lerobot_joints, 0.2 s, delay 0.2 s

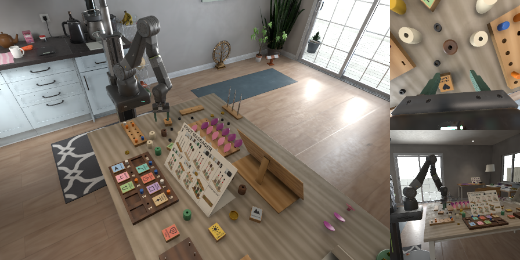R joints -24 45 111 -1 24 48, 429 92 97, 0 -1 -100, -39 -92 0, 72. Torso joints 532. Base. Camera 1558 -399 1042, -63 43 -65, 54 84 3
{"j1.pos": -24.1, "j2.pos": 45.4, "j3.pos": 110.6, "j4.pos": -1.0, "j5.pos": 23.9, "j6.pos": 47.9, "grip.pos": 66, "t1.pos": 531.7, "forward.pos": 0.0, "left.pos": 0.0, "turn_left.pos": 0.0}

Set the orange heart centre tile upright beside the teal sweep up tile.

{"j1.pos": -36.4, "j2.pos": 50.0, "j3.pos": 113.6, "j4.pos": -0.7, "j5.pos": 16.4, "j6.pos": 52.7, "grip.pos": 66, "t1.pos": 531.7, "forward.pos": 0.0, "left.pos": 0.0, "turn_left.pos": 0.0}
